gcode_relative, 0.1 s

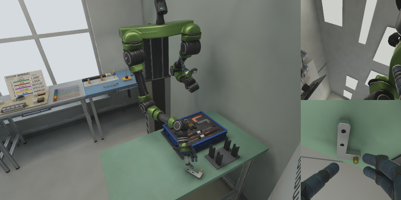R 636 -60 81, 38 30 -88, -70 71 -7, 36, tips 0 -27 145, 12 26 146, -12 26 147. L 182 127 537, 38 -37 85, -92 -9 37, 126, tips 0 75 145, 12 -74 147, -12 -74 147. Base. Camera 1182 -465 930, -82 25 -51, 33 94 -7

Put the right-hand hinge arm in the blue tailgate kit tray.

T1 G91 G1 X2.2 Y-3.4 Z-2.4 A-0.5 B0.7 C-0.5 S36.0
